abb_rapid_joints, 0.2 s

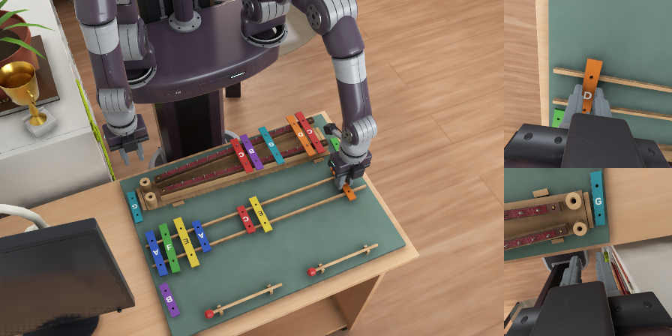R joints 20 -1 32 136 0 13 -20, 255 -259 119, 1 0 -100, -1 -100 0, 26. L joints 6 40 28 82 0 30 -7, 486 232 34, 0 0 -100, -1 -100 0, 19. Torso joints 649. Base. Camera 1063 -299 1189, -51 23 -83, 40 92 1
T_ROB_R: MoveAbsJ [19.9,-0.9,32.3,135.5,0.3,12.7,-19.8], vmax, fine, tool0;
T_ROB_R: g_MoveTo 26.0;
T_ROB_L: MoveAbsJ [5.9,39.6,27.6,82.5,0.3,30.3,-6.8], vmax, fine, tool0;
T_ROB_L: g_MoveTo 18.8;
Set_torso [648.9];
Set_base [0.0,0.0,0.0];

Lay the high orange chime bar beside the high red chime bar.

T_ROB_R: MoveAbsJ [19.9,-0.9,32.3,135.5,0.3,12.6,-19.8], vmax, fine, tool0;
T_ROB_L: MoveAbsJ [5.9,38.7,27.4,83.0,0.3,30.8,-6.8], vmax, fine, tool0;
T_ROB_L: g_MoveTo 0.0;
Set_base [-0.1,-0.1,0.0];
